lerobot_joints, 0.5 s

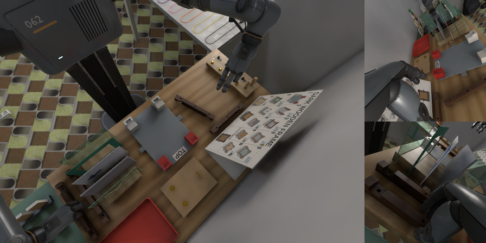R joints 0 50 -3 85 87 -88 -96, 411 -424 23, -1 0 -100, -3 100 0, 28, tips 17 24 124, 25 69 125, 6 69 125, -13 40 67. L joints -1 52 15 119 89 -93 -46, 450 344 245, 1 0 -100, -35 94 -1, 96, tips 17 13 122, 29 -106 123, 6 -107 125, -13 -40 67. Torso joints 757. Base. Camera 604 -61 805, -23 26 -94, 67 74 4
{"right_j1.pos": 0.3, "right_j2.pos": 49.6, "right_j3.pos": -2.6, "right_j4.pos": 84.6, "right_j5.pos": 86.7, "right_j6.pos": -88.5, "right_j7.pos": -96.2, "right_grip.pos": 29, "right_thumb_x.pos": 17.3, "right_thumb_y.pos": 24.1, "right_thumb_z.pos": 124.0, "right_index_x.pos": 25.5, "right_index_y.pos": 68.6, "right_index_z.pos": 124.7, "right_middle_x.pos": 5.6, "right_middle_y.pos": 68.6, "right_middle_z.pos": 124.6, "right_ring_x.pos": -13.1, "right_ring_y.pos": 40.2, "right_ring_z.pos": 66.9, "left_j1.pos": -1.0, "left_j2.pos": 51.8, "left_j3.pos": 15.4, "left_j4.pos": 118.7, "left_j5.pos": 88.8, "left_j6.pos": -93.0, "left_j7.pos": -46.4, "left_grip.pos": 100, "left_thumb_x.pos": 16.9, "left_thumb_y.pos": 13.0, "left_thumb_z.pos": 121.9, "left_index_x.pos": 29.1, "left_index_y.pos": -106.0, "left_index_z.pos": 123.5, "left_middle_x.pos": 5.6, "left_middle_y.pos": -106.9, "left_middle_z.pos": 124.6, "left_ring_x.pos": -13.1, "left_ring_y.pos": -40.1, "left_ring_z.pos": 67.1, "t1.pos": 756.6, "forward.pos": 0.0, "left.pos": 0.0, "turn_left.pos": 0.0}

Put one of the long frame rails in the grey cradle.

{"right_j1.pos": 0.4, "right_j2.pos": 49.4, "right_j3.pos": -2.9, "right_j4.pos": 84.2, "right_j5.pos": 86.4, "right_j6.pos": -88.2, "right_j7.pos": -96.6, "right_grip.pos": 1, "right_thumb_x.pos": 16.6, "right_thumb_y.pos": 34.4, "right_thumb_z.pos": 124.0, "right_index_x.pos": 24.1, "right_index_y.pos": 59.2, "right_index_z.pos": 124.8, "right_middle_x.pos": 5.6, "right_middle_y.pos": 59.1, "right_middle_z.pos": 124.7, "right_ring_x.pos": -13.1, "right_ring_y.pos": 40.2, "right_ring_z.pos": 66.2, "left_j1.pos": -1.0, "left_j2.pos": 51.8, "left_j3.pos": 15.4, "left_j4.pos": 118.7, "left_j5.pos": 88.8, "left_j6.pos": -93.0, "left_j7.pos": -46.3, "left_grip.pos": 100, "left_thumb_x.pos": 16.8, "left_thumb_y.pos": 12.6, "left_thumb_z.pos": 122.0, "left_index_x.pos": 29.1, "left_index_y.pos": -106.0, "left_index_z.pos": 123.5, "left_middle_x.pos": 5.6, "left_middle_y.pos": -106.9, "left_middle_z.pos": 124.6, "left_ring_x.pos": -12.9, "left_ring_y.pos": -39.8, "left_ring_z.pos": 67.5, "t1.pos": 756.6, "forward.pos": 0.1, "left.pos": 0.0, "turn_left.pos": 0.0}
